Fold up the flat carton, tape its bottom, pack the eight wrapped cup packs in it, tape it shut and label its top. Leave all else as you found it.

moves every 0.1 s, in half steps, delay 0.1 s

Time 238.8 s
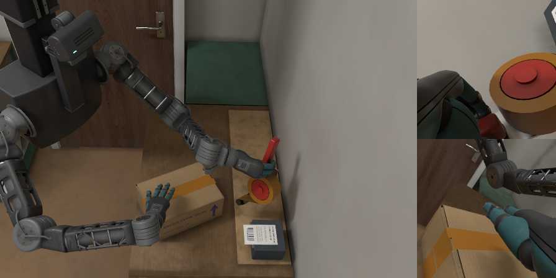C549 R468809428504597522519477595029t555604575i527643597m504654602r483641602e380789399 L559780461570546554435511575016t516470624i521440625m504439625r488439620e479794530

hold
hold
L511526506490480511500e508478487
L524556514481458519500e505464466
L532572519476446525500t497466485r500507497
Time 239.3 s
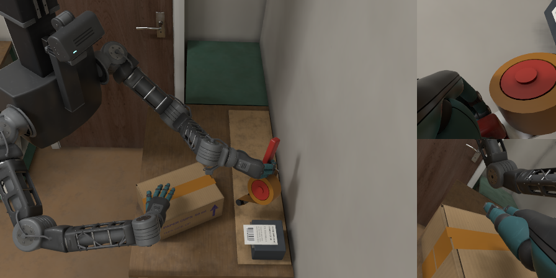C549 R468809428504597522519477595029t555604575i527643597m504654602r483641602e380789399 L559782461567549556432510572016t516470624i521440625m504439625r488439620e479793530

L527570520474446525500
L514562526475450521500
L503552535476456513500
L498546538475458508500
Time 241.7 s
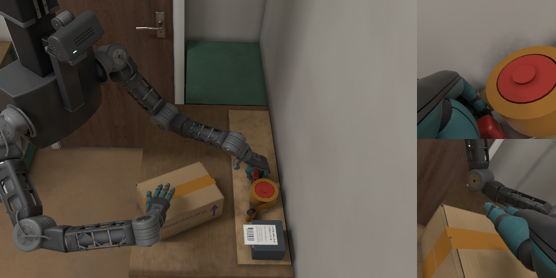C549 R469809428504597522519477595029t555604575i527643597m504654602r483641602e380789399 L561840490502600496400502494029t513476624i521433625m504432625r487429621e467815548

Lm500496500
Lt500499500r500501500
Lt500499501
hold
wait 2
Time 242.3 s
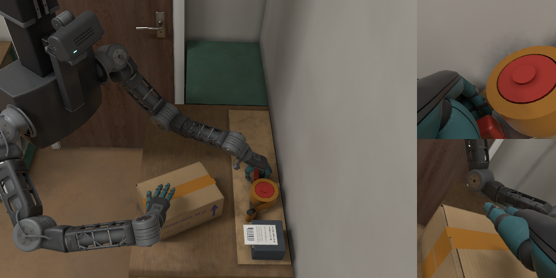C549 R469809428505597522519477595029t555604575i527643597m504654602r483641602e380789399 L561840490502600496400502494044t515483625i521424625m504423625r487424621e467815548

L500494502
L500458500
L502416500
L502390498498500500500
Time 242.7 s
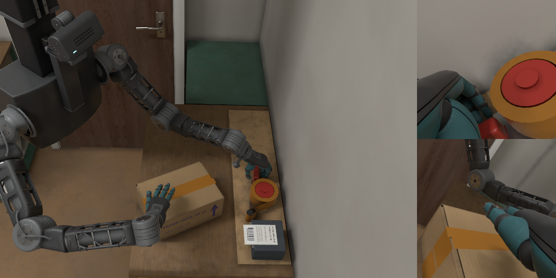C549 R468809428504597522519477595029t555604575i527643597m504654602r483641602e380789399 L561834490502600496400502494044t515483625i521424625m504423625r487424621e468815548

L502394500
L500432500
hold
hold
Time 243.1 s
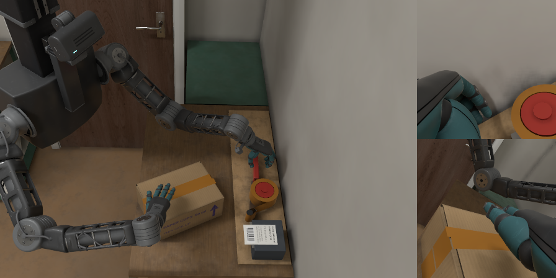C549 R469809428505597522519477595029t555604575i527643597m504654602r483641602e380789399 L561817490502600495400502494044t515483625i521424625m504423625r487424621e472810545

hold
L500500500
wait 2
L500500502
hold
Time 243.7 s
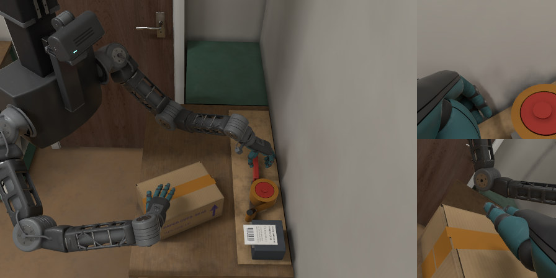C549 R469809428504597522519477595029t555604575i527643597m504654602r483641602e380789399 L561817490502600495400502494044t515483625i521424625m504423625r487424621e473809545

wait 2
Lt500501500i500499501m500501500
Lt500507501i499491502m500510497r500506498
Lt500517501i497481501m501525480r501522487
Lt500525499i495476499m502531459r502533467
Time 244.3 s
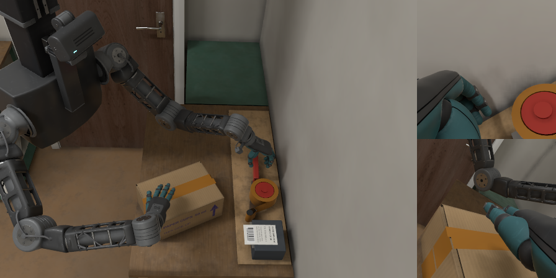C549 R469809428504597522519477595029t555604575i527643597m504654602r483641602e380789399 L561817491502600495400502494047t515486625i521418627m504429623r487427620e473809545

Lt500523497i495481497m502522460r503529454
Lt500514497i497489497m501508471r502513462
Lm501502490r501503478
Lm500500495
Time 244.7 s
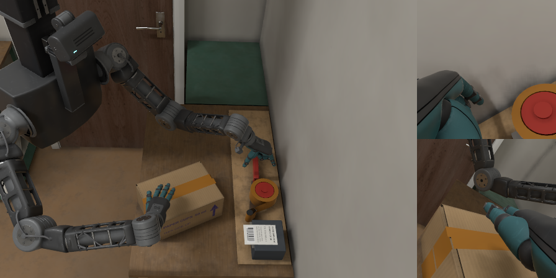C549 R469809428504597522519477595029t555604575i527643597m504654602r483641602e380789399 L561817491502600495400502494069t515510623i516395624m506457580r490460576e473809545

Lm500500497r500500496
Lm500499497
hold
B503502494
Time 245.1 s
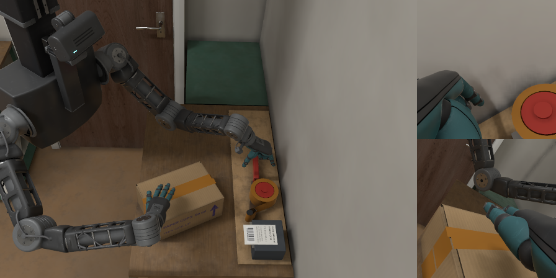C549 R469809428504597522519477595029t555604575i527643597m504654602r483641602e380789399 L561817491502600495400502494070t515512623i516398625m506457574r490460566e473809545

B509507481
B514511470
B513510470
B508506483
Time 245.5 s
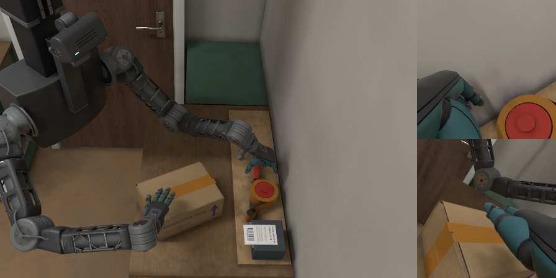C549 R468809423506597522524477594029t555604575i527643597m504654602r483641602e378789399 L564817480502600495400502500070t515512623i516398625m506456574r490460566e477810541

hold
hold
hold
hold
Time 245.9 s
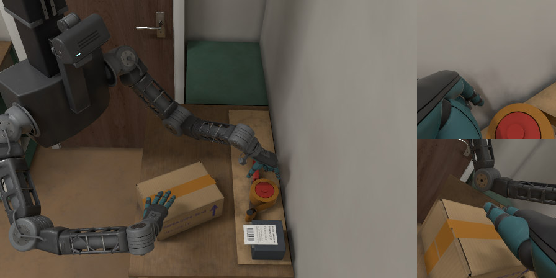C549 R468809421506597522526477594029t555604575i527643597m504654602r483641602e377789399 L565817477502600495400502501070t515512623i516398625m506456574r490460566e481809538

hold
hold
hold
hold
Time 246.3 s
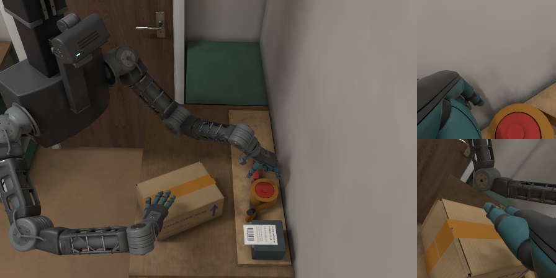C549 R468809421506597522526477594029t555604575i527643597m504654602r483641602e377789399 L565817477502600495400502501070t515512623i516397625m506456574r490460566e480809538

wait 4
L503500478490480515500t500487502i499508501e514476476
L506502456481460532500t500483502i499512501e534446460
L510500443476450539500t500485501i500510500e546428458
L512500447476450539500t500490500e540426459
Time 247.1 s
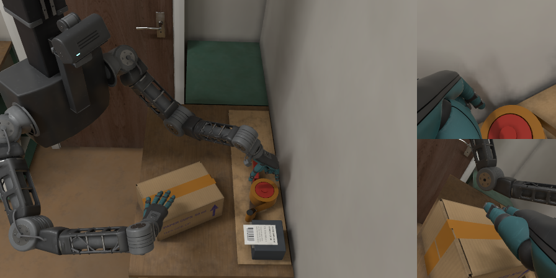C549 R468809421506597522526477594029t555604575i527643597m504654602r483641602e377789399 L565817473492599489401491489056t515502625i515405627m506456574r490460566e483805534

L507502449474450539500t500490500i500506499e532426458
L504502448474450539500t500488500i500511500e523426453
L501504450476450539500t500490500i500512500
L495504453476450539500t500491500i500511500
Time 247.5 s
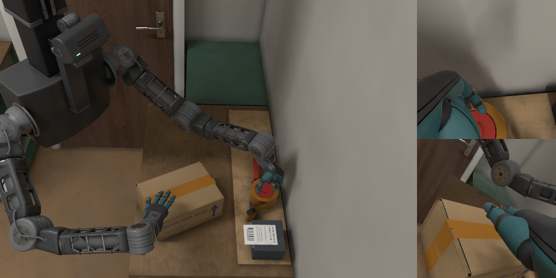C549 R468809421506597522526477594029t555604575i527643597m504654602r483641602e377789399 L566817461473590466417461460037t515488625i515415626m506456574r490460566e490789525

L479506461476448539500t500492500i500511500
L466506469476448539500t501494499i501508499m500500499r500500499
L457508474476450539500t500499500i500504500m500500501r500501500
L453506477476450539500t501493498i501509498m500500499r500500499
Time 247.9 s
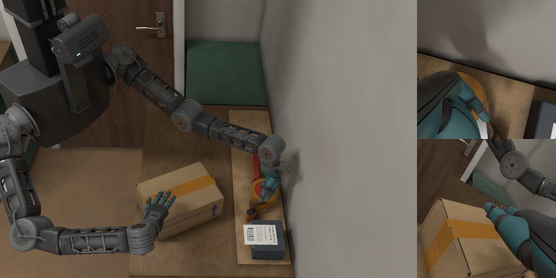C549 R468809421506597522526477594029t555604575i527643597m504654602r483641602e377789399 L562817452467574441450433444020t515478625i515429625m506456574r490460566e491781518

L449506478476450539500t501482495i502518495m500500497r500500497e472554500
L449506478476450539500t500496499i500503499m499500500r500499500e472560514
L449508478476450539500t499505501i499493502m500500502r500500501e473564522
L453504479479452535500i498488503m500500502e472560524
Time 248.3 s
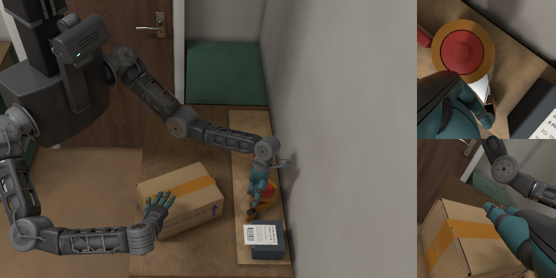C549 R468809421506597522526477594029t555604575i527643597m504654602r483641602e377789399 L552818446474553419491416447001t516466622i517442622m506456572r490460564e485791518

L468504487484470524500e479540517
L487500494
hold
L502500500500500500500
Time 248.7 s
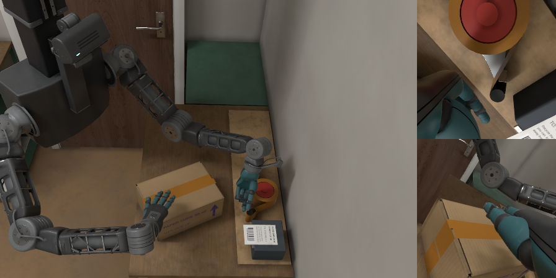C549 R468809421506597522526477594029t555604575i527643597m504654602r483641602e377789399 L545818443485541410517411457017t515476624i515430625m506456574r490460566e481799522

hold
hold
hold
hold
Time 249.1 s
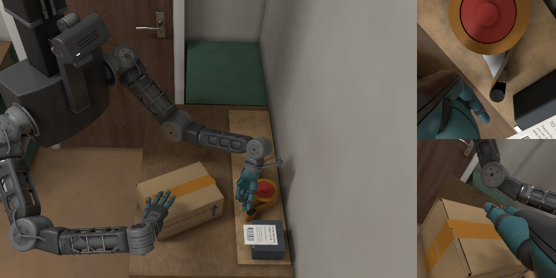C549 R468809421506597522526477594029t555604575i527643597m504654602r483641602e377789399 L545818443485541410517411457018t515476624i515430625m506456574r490460566e481799522

L498522473500502500500e508492499
L495544449500504500500e516480498
L496544441e517472492
L499528449e512468484
